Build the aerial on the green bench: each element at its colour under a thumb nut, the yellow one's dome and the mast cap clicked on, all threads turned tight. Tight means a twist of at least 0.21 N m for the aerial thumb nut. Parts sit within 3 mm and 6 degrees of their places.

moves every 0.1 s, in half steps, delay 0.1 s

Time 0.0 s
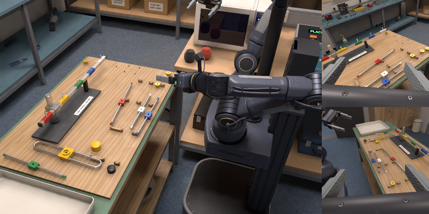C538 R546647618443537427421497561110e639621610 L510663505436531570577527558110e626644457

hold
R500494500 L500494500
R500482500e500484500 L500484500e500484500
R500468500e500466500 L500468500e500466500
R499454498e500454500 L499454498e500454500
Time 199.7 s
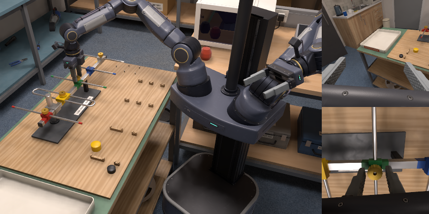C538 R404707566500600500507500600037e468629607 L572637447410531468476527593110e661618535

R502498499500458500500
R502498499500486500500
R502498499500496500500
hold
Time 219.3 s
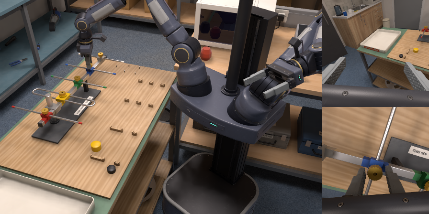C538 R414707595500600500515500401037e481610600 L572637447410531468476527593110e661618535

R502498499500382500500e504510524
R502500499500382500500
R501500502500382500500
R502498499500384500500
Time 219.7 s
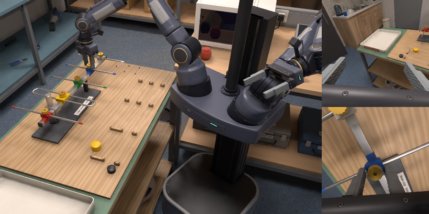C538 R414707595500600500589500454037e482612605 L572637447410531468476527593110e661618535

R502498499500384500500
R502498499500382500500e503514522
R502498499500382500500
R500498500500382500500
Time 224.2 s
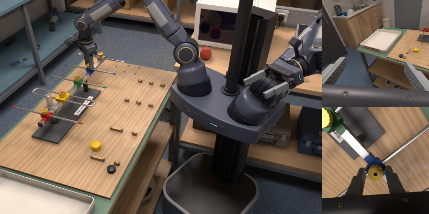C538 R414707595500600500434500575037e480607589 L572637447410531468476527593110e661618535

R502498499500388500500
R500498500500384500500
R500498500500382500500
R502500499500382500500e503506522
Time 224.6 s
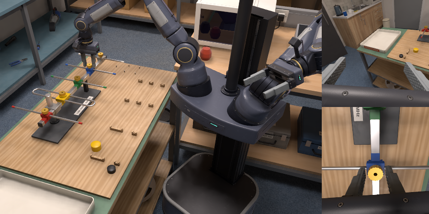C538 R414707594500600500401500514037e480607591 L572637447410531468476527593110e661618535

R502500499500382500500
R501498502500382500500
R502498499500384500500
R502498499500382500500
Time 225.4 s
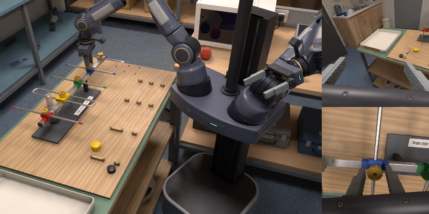C538 R414707594500600500496500400037e481609598 L572637447410531468476527593110e661618535

R502498499500382500500
R502498499500380500500
R500500500500384500500e503512522
R502500499500382500500
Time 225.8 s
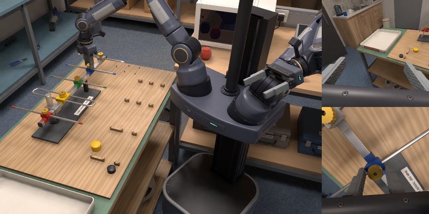C538 R414707594500600500578500437037e482611603 L572637447410531468476527593110e661618535

R502498499500382500500
R502498499500384500500
R500498500500384500500
R500500500500382500500e502514525
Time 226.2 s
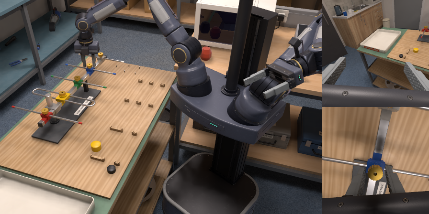C538 R414707595500600500599500515037e482613607 L572637447410531468476527593110e661618535

R502498499500382500500
R502500499500384500500
R502498499500382500500
R502498499500390500478e504516524
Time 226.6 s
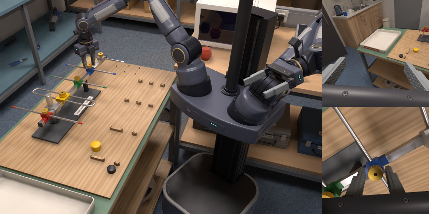C538 R414708595500600500563500578037e483615611 L572637447410531468476527593110e661618535

R502498499500422500500
R502500499500458500500
R500498500500484500500
hold
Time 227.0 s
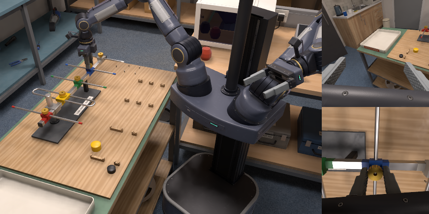C538 R414707595500600500519500598027e483618614 L572637447410531468476527593110e661618535

hold
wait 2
R502498499500548500500
R502498499500594500500
R502498499501614502500
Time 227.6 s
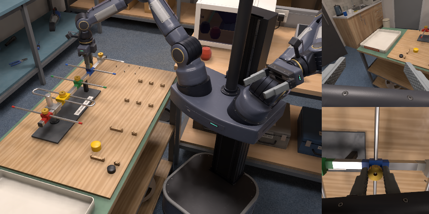C538 R414707595500600500539500592027e483617612 L572637447410531468476527593110e661618535

R502498499501614502500
R502498499500618500500e498488482
R502498499500616500500
R502498499500620500500
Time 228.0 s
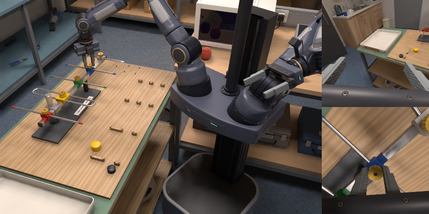C538 R414707595500600500594500534027e482614608 L572637447410531468476527593110e661618535

R502498499500618500500
R502500499500618500500
R502500499500620500500e497494485
R502500499500620500500
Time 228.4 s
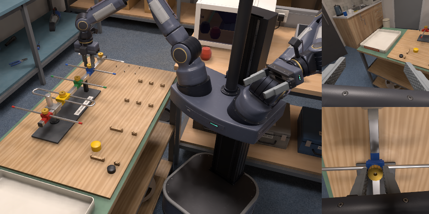C538 R414708595500600500593500463027e482612604 L572637447410531468476527593110e661618535

R502500499502618499500
R502500499502618499500
R502500499500618500500
R502500499500618500500
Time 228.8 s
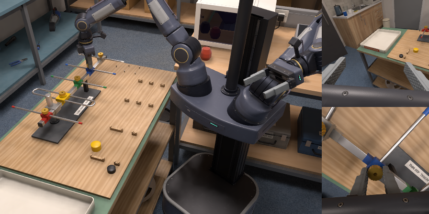C538 R414708595500600500524500403027e481610600 L572637447410531468476527593110e661618535

R502500499500616500500e498496487
R502500499500618500500
R502500499500620500500
R502500499500616500500
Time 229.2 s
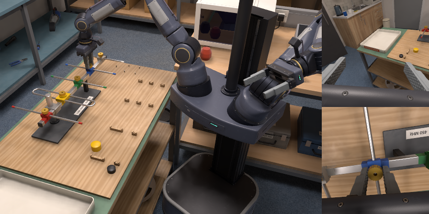C538 R414708595500600500453500412027e481609597 L572637447410531468476527593110e661618535

R502500499500618500500
R502500499502618499500e497496488
R502500499502618499500
R502500499500620500500
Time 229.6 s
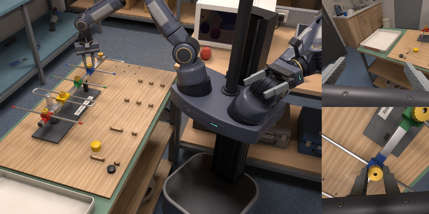C538 R414708595500600500403500475027e480608594 L572637447410531468476527593110e661618535

R502500499500618500500
R502500499500618500500
R502500499500610500510
R502500499500572500500
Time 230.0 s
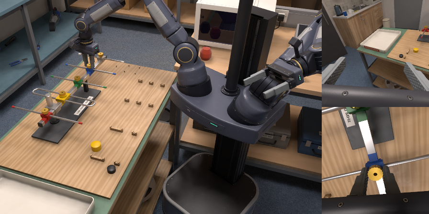C538 R414708595500600500423500563027e480607589 L572637447410531468476527593110e661618535

R502500499500534500500
R502500499500512500500
R502500499500500500500
R500498500500458500500
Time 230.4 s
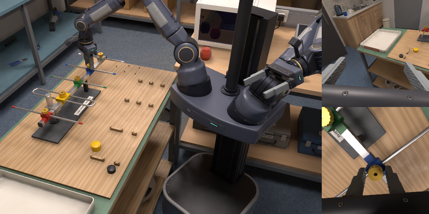C538 R414708594500600500441500581037e479607588 L572637447410531468476527593110e661618535

R500498500500412500500e503504519
R500498500500386500500
R503498501500384500500
R502498499500384500500
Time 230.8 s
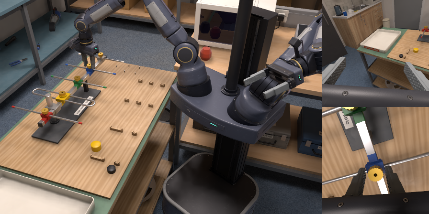C538 R414708594500600500409500542037e480607591 L572637447410531468476527593110e661618535

R502498499500382500500
R500498500500380500500
R501498502500382500500e505506523
R501498502500380500500
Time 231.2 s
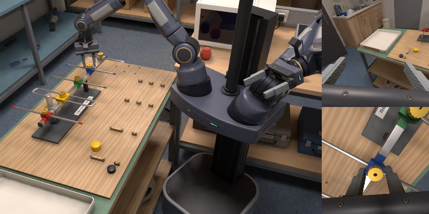C538 R414708594500600500407500462037e480608594 L572637447410531468476527593110e661618535

R502498499500382500500
R501498497500382500500
R502498499500384500500
R502498499500384500500
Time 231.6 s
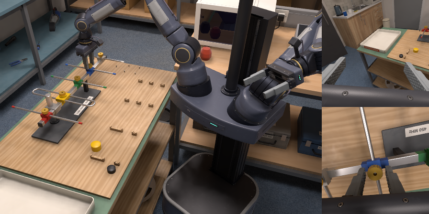C538 R414708594500600500476500403037e481609598 L572637447410531468476527593110e661618535

R502500499500382500500e503510522
R502500499500382500500
R501498502500384500500
R502496499500384500500
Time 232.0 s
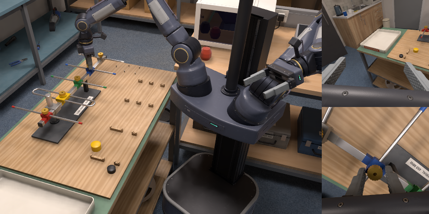C538 R414708595500600500556500417037e482611602 L572637447410531468476527593110e661618535

R502498499500382500500
R502500499500382500500e501512523
R500500500500384500500
R500498500500382500500 L502500499
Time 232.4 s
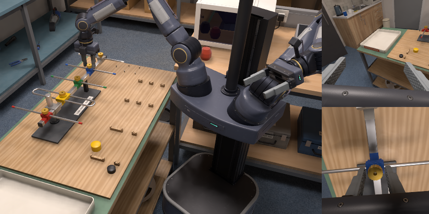C538 R414708594500600500597500476037e482612605 L572637447410531468476527593110e661618535

R502498499500382500500
R502498499500384500500e504514524
R502498499500382500500
R500498500500384500500
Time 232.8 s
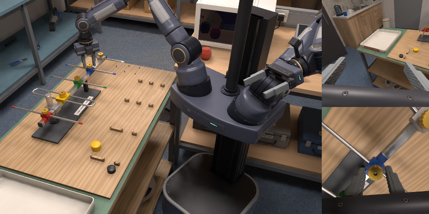C538 R414707594500600500576500565037e483616611 L572637447410531468476527593110e661618535

R502498499500390500478
R502500499500422500500
R502498499500458500500
hold
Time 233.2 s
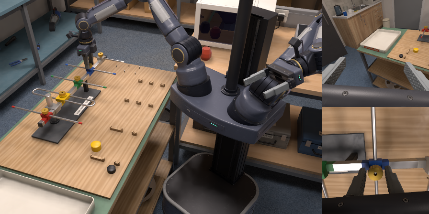C538 R414707595500600500523500597027e483618613 L572637447410531468476527593110e661618535

hold
hold
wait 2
R502498499500546500500
R502498499500592500500e500490488
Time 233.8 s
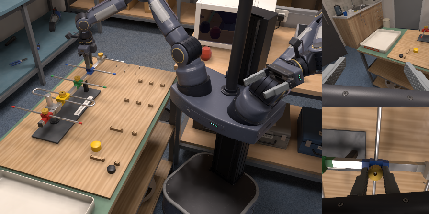C538 R414707595500600500517500598026e483618614 L572637447410531468476527593110e661618535

R502500499500616500500
R502500499501618502500
R502500499501618502500
R502500499500618500500
